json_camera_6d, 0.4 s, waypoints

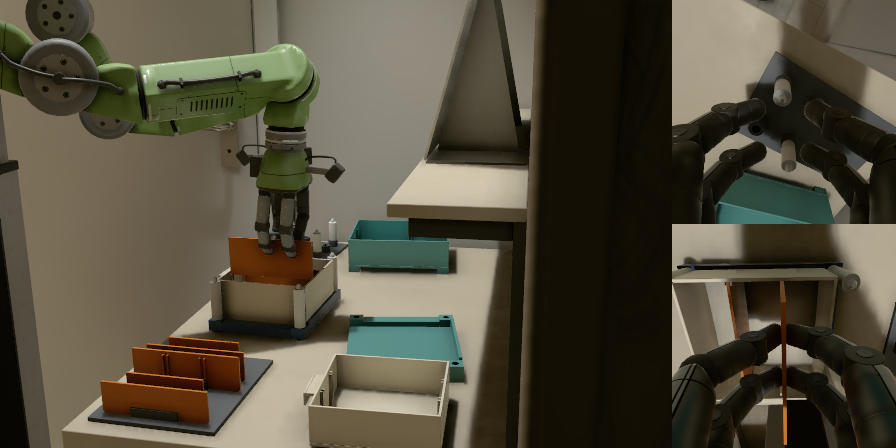R -81 34 1188, -5 97 26, -28 23 -93, 0, tips 18 -6 146, 18 6 146, -18 6 146, -18 -7 146. L -91 -9 1486, 2 97 25, -17 -24 96, 27, tips 19 22 146, 18 -21 146, -18 -21 146, -18 21 146. Base. Camera 447, -2 -97 -25
{"right": {"position": [-0.081, 0.034, 1.188], "rotation": [0.958, 0.119, -0.261, -0.282, 0.234, -0.930], "gripper": 0.000, "thumb": [0.018, -0.006, 0.146], "index": [0.018, 0.006, 0.146], "middle": [-0.018, 0.006, 0.146], "ring": [-0.018, -0.007, 0.146]}, "left": {"position": [-0.091, -0.009, 1.486], "rotation": [-0.984, 0.063, -0.164, -0.174, -0.239, 0.955], "gripper": 0.027, "thumb": [0.019, 0.022, 0.146], "index": [0.018, -0.021, 0.146], "middle": [-0.018, -0.021, 0.146], "ring": [-0.018, 0.021, 0.146]}, "base": [0.000, 0.000, 0.000]}

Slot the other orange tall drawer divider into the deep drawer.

{"right": {"position": [-0.082, 0.036, 1.184], "rotation": [0.958, 0.120, -0.260, -0.282, 0.234, -0.931], "gripper": 0.000, "thumb": [0.018, 0.019, 0.130], "index": [0.018, -0.029, 0.121], "middle": [-0.018, -0.029, 0.121], "ring": [-0.018, 0.028, 0.122]}, "left": {"position": [-0.091, -0.008, 1.486], "rotation": [-0.984, 0.063, -0.164, -0.174, -0.240, 0.955], "gripper": 0.027, "thumb": [0.019, 0.022, 0.146], "index": [0.018, -0.022, 0.146], "middle": [-0.018, -0.021, 0.146], "ring": [-0.018, 0.021, 0.146]}, "base": [0.000, 0.000, 0.000]}
